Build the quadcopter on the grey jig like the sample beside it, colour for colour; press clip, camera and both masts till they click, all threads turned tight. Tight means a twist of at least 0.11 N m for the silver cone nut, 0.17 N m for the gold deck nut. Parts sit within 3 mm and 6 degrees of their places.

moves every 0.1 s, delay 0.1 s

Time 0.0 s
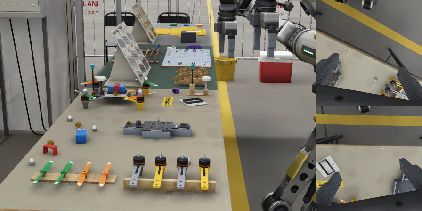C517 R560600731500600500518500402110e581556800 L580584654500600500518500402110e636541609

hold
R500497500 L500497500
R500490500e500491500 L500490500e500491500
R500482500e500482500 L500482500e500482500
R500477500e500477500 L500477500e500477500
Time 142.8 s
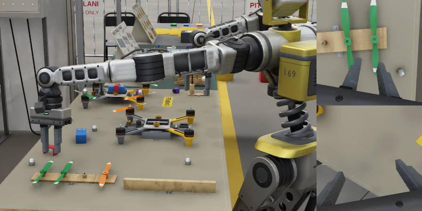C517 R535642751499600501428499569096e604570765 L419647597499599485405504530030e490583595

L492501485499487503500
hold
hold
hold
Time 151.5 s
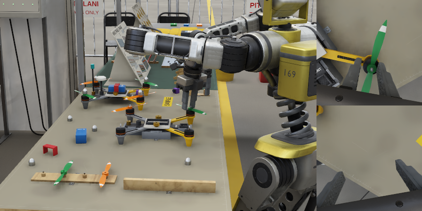C517 R535642752499600500428499569096e604570765 L523645713492599513573497568033e481574653

L448488474498486499500
L438496469498484498500
L441502471498483497500
L442505473498483497500e503505454
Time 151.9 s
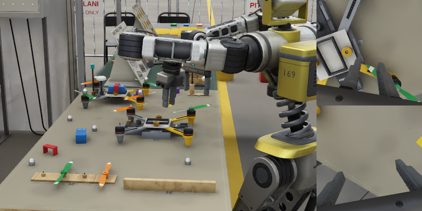C517 R535642751499600501428499569096e604570765 L500642701493599509556497583030e479576629

L441506472499483497540
L440506472499483498540
L441506472498482498540
L441506473498482498524
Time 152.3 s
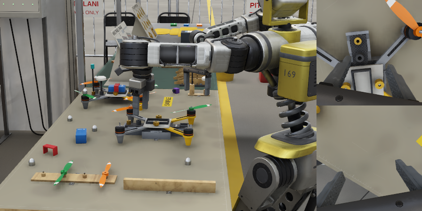C517 R535642751499600501428499569096e604571765 L478645690496600506536496593070e481578617

L440506472498483498500
L440506472498483498500
L442505473498483499500e500499501
L446505475499484499500e498497507
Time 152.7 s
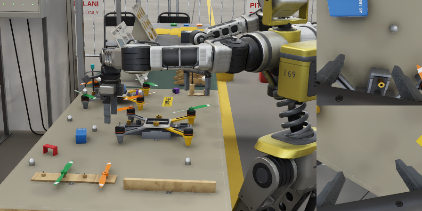C517 R535642751499600501428499569096e604571765 L452647678499600502510498599090e482580611

L451504478499485499500e497499510
L460503483498488500500
L471502488498492500500
L484501493499496500500
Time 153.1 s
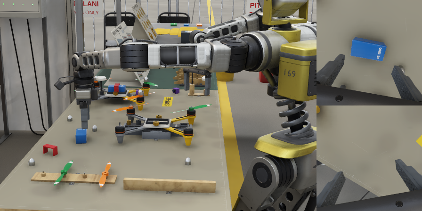C517 R535642751499600501428499569096e604570765 L432649668500600500489500599090e481580617

hold
hold
hold
hold
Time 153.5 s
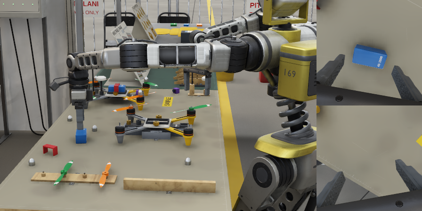C517 R535642751500600501428499569096e604570765 L431649668500600500488500599090e481580617

hold
L500501501
hold
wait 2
L501508500
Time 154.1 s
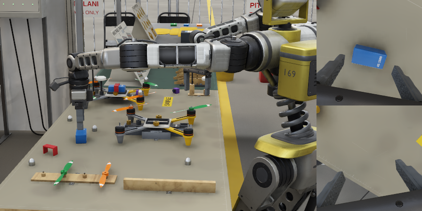C517 R535642751500600501428499569096e604570765 L431649668500600500488500599090e480580618

L501515499
L500519499
L500519500
L500516500
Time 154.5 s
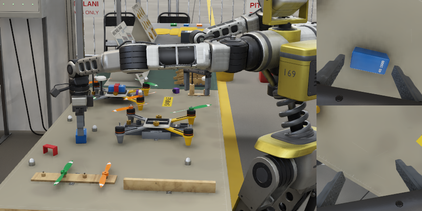C517 R535642751500600501428499569096e604570765 L431656668500600500488500599090e480582619

L500511500
L500506500
hold
hold
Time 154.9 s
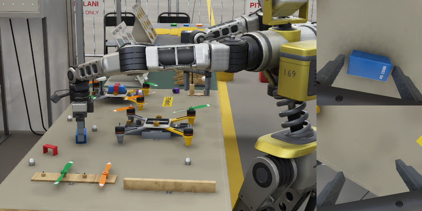C517 R535642751500600501428499569096e604570765 L431660668500600500488500599090e480583620

L500500500500500500460
L500500500500500500460
L500500500500500500460
L500500500500500500490
L500500500500500500490
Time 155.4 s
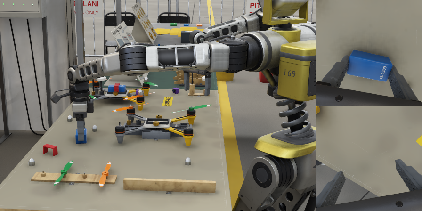C517 R535642751500600501428499569096e604570765 L431660668500600500488500599070e480583620

L500500500500500500490
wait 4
L506490501500505500500
L515481504500511500500
L530477508501522500500
L543479512500533500500
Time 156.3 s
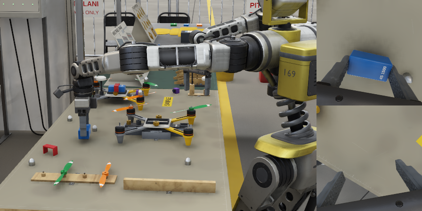C517 R535642751500600501428499569096e604570765 L438653669500600500506500600070e481581615

L551481514500540500500
L554481515500542500500
L555483515500542499500
L556485515500543499500
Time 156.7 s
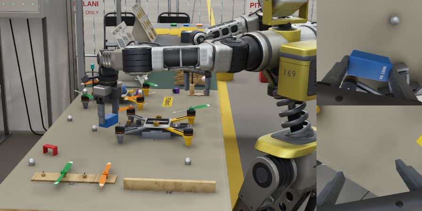C517 R535642751500600501428499569096e604570765 L460646676499600500561501579070e483580608

L557489516500544499500e500495503
L557492516500544499500e497494509
L554496515500542499500e496495513
L549499513500537499500
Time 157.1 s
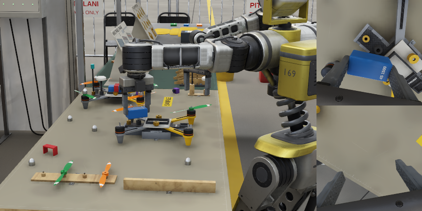C517 R535642751500600501428499569096e604570765 L481642682500600500594500534070e483579609

L539499510500530500500
L529499508500522500500
L516500504500512499500
hold
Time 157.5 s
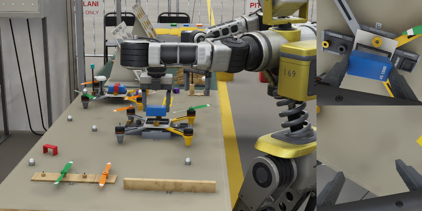C517 R535642751500600501428499569096e604570765 L496642686500600500600500493070e481577616

L500500500500500500500
hold
hold
L500506500
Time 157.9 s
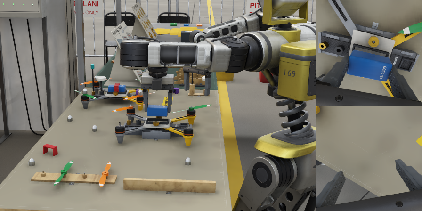C517 R535642751500600501428499569096e604570765 L497642686500600500600500493070e481578616

L500512500
L500514500
L500512500
L500510500
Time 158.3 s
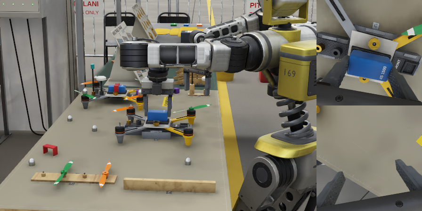C517 R535642751499600501428499569096e604570765 L496647686500600500600500493070e481579617

L500511500
L500512499
hold
hold
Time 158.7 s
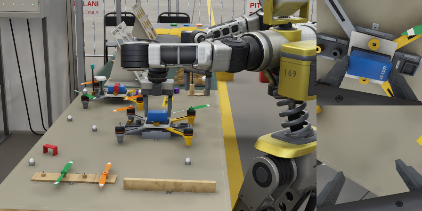C517 R535642751499600501428499569096e604570765 L496647686500600502600500493070e481579616

hold
L500509499
L500505499
L500500500
L500495500
L500492500
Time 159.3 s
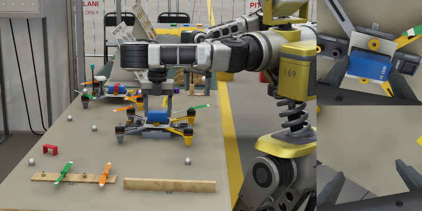C517 R535642751500600501428499569096e604570765 L496647686500600501600500493070e481579616

L500491500
hold
hold
hold
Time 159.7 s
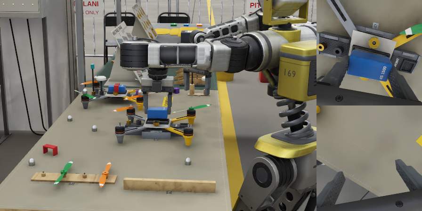C517 R535642751500600501428499569096e604570765 L496644686500600500600500493070e481578616

L500504500
L500509500
L500511499
L501510499
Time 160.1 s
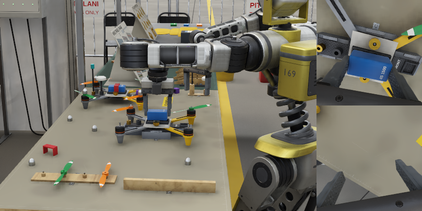C517 R535642751500600501428499569096e604570765 L496647686500600500600500493070e481579617

L501509500e500499504
L500511500
L500512499
hold
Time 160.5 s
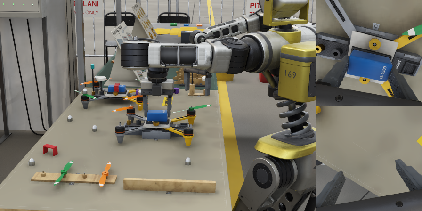C517 R535642751499600501428499569096e604571765 L496647686500600501600500493070e481578616

hold
L500507500499500500500
L500502500
L500501500500500500500
hold
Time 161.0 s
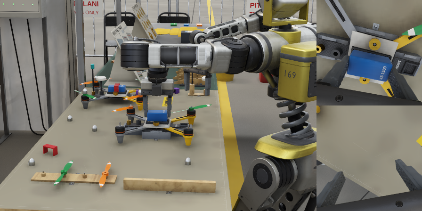C517 R535642751500600501428499569096e604571765 L496647686500600501600500493070e481579616

hold
hold
hold
L500502500
L500503500
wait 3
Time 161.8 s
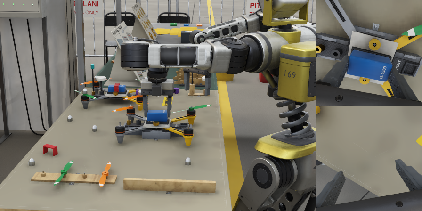C517 R535642751499600501428499569096e604571765 L496647686500600502600500493070e481579615

hold
L500502500
hold
L501502500
hold
L501503499
L500503498
hold
L499502499
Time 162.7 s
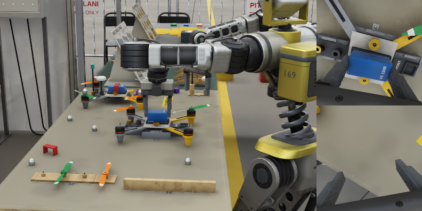C517 R535642751499600501428499569096e604571765 L496647686500600503600500493070e481579615

L499502498
L498503499
L498503500
hold
L498503501
L498503502
L498502503
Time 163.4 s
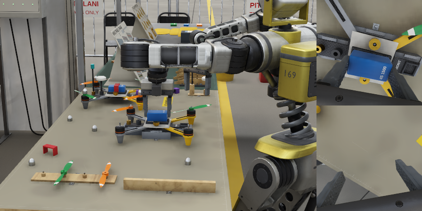C517 R535642751499600501428499569096e604571765 L496647686500600502600500493070e481579615

L499502502
L500503502
L501502501
L501502500
L502502498
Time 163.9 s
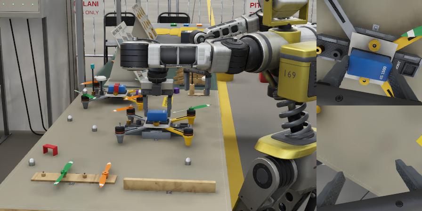C517 R535642751499600501428499569096e604571765 L496647687500600502600500493070e481579616

hold
L502503497
L502503496
L501503495
